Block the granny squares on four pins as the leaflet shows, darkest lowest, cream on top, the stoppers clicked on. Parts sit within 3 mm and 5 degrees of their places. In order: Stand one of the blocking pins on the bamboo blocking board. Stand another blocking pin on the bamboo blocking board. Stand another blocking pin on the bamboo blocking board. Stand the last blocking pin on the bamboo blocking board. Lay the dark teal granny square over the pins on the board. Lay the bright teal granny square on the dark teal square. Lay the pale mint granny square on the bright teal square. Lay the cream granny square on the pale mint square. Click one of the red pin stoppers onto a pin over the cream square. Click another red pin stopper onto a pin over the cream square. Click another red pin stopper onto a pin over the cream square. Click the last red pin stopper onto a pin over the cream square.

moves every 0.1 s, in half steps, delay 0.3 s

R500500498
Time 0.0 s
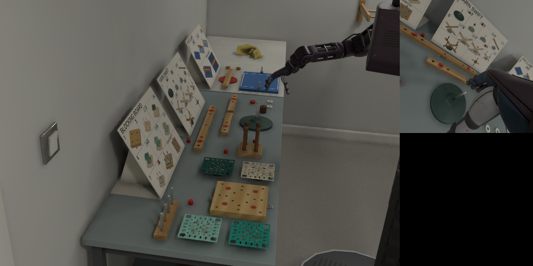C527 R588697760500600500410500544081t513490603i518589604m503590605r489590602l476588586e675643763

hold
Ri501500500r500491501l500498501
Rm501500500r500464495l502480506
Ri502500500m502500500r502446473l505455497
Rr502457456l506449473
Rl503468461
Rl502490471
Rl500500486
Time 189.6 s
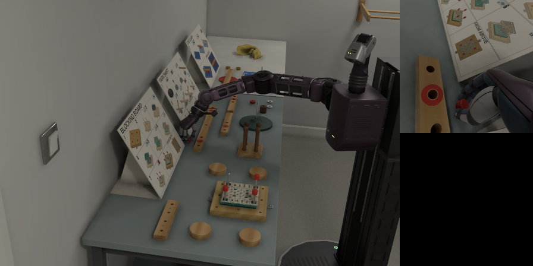C527 R491745726500600500419500441014t513522604i520548606m505551605r491534556l482533550e572685752

R504448494i500497500r500500498l501500498
R507426488500496500500i500497499r500500498
R513414475500494500500r500500498l501501498
R520412455500494500500
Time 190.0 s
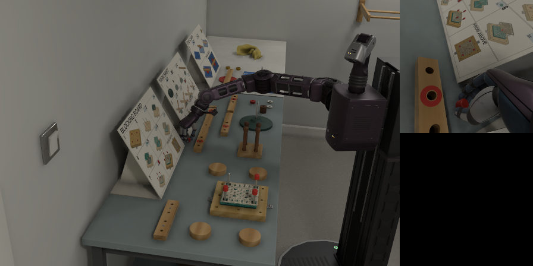C527 R491743726500600500419500441012t513525604i520549605m505550605r491534553l482533548e572683752

R525416435500494500500
R530420421500494500500t499507498m500496498r500501498l500500499e504446494
R532430415500492500500t499508498i499497499m500495498l500500498e501446486
R534440412500492500500t500509497i499496499
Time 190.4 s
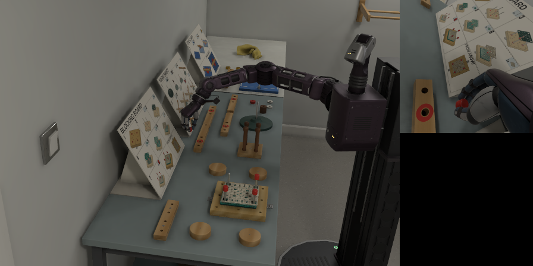C527 R493727721500600500421500439012t513525605i520549605m505550605r492534551l482534546e573674754

R537450404500492498500r500501498
R539460400500492498500m499495498l500501499
R539470396500494500500e492466464
R539478396500494500500e492466458
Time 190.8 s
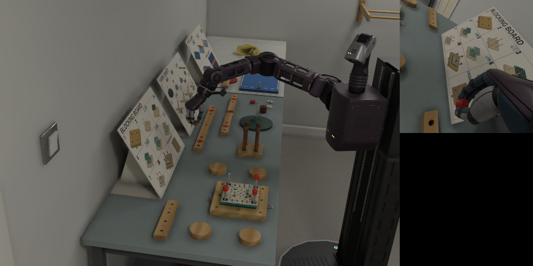C527 R499712704499600500424499435011t513525604i520549605m506550605r492535549l482534544e574663752

R541488396498494500500e490470453
R541494396498494500500t500507499i499497499r500501499e488474449
R541498396500494500500t500506499m500496498r500501500
R541502394500494500500
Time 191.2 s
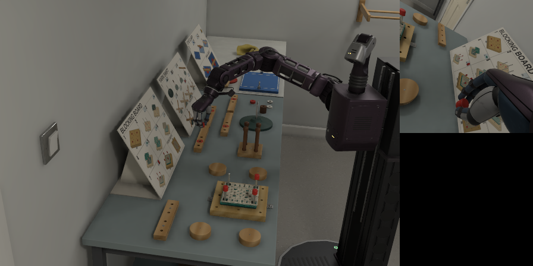C527 R506706684500600500427500432011t513525604i520549605m505550605r492535548l482535543e572656744

R541506394500494500500i500498499r500500501l500500501
R541508394500492500500r500499501e490486425
R541512394500492500500e492490422
R539518396500494500500e494496420
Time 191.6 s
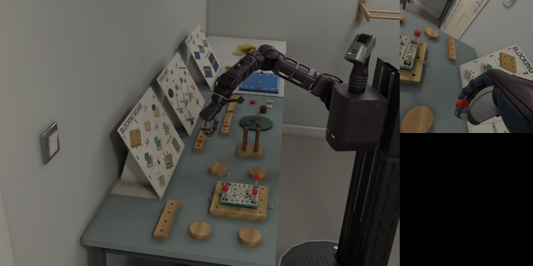C527 R514706663500600500430500429012t513525605i520549605m505549605r492536548l482535543e569651733

R539524400498494502500e496504422
R534526408498494502500e498508424
R530526423500494500500
R520524449500496500500
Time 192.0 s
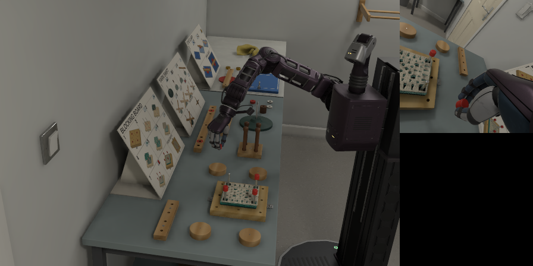C527 R522708641501600500434501425012t513525605i520549605m505550605r492535549l482535544e567649717

R513520473
hold
Rt500508498i499497499
R502498500
